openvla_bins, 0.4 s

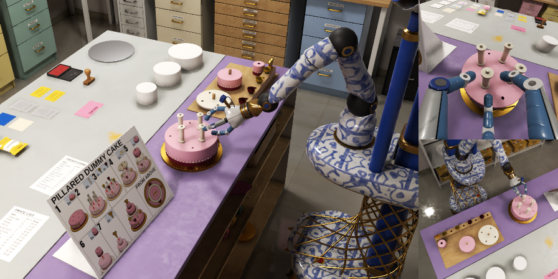R 2 -51 1869, -83 33 45, 37 -27 89, 51, tips 0 -34 147, 28 16 147, -29 17 147. Base. Camera 1245, 0 -80 -60

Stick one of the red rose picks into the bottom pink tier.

153 95 153 96 143 149 104 128 128 128 128 128 128 128 128 128 128 128 128
